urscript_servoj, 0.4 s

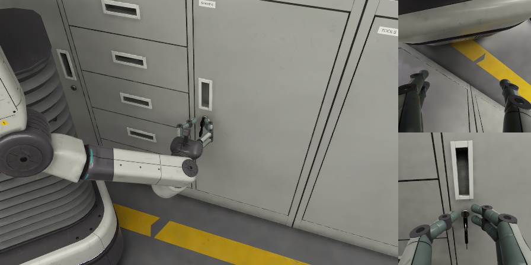R joints 12 4 3 63 119 -56 -38, 552 -123 475, 71 70 0, 70 -71 0, 22, tips 0 -20 145, 12 19 146, -12 19 146. L joints -34 10 -11 75 -4 -25 6, 7 330 258, 0 0 -100, -98 21 0, 126, tips 0 75 146, 12 -74 147, -12 -74 147. Torso joints 137. Camera 207 -847 1223, 30 65 -70, 90 -43 0
servoj([0.2085, 0.0741, 0.0500, 1.0992, 2.0727, -0.9810, -0.6641]) # right
rq_move(210) # right
set_thumb([0.000, -0.020, 0.145]) # right
set_index([0.012, 0.019, 0.146]) # right
set_middle([-0.012, 0.019, 0.146]) # right
servoj([-0.5932, 0.1732, -0.1842, 1.3177, -0.0703, -0.4308, 0.0997]) # left
rq_move(0) # left
set_thumb([0.000, 0.075, 0.146]) # left
set_index([0.012, -0.074, 0.147]) # left
set_middle([-0.012, -0.074, 0.147]) # left
set_torso([0.137])

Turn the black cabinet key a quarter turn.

servoj([0.2958, 0.0473, 0.0705, 0.9405, 2.0661, -1.0189, -0.7352]) # right
rq_move(200) # right
set_thumb([0.000, -0.023, 0.146]) # right
set_index([0.012, 0.022, 0.147]) # right
set_middle([-0.012, 0.022, 0.147]) # right
servoj([-0.5934, 0.1729, -0.1836, 1.3168, -0.0705, -0.4291, 0.0999]) # left
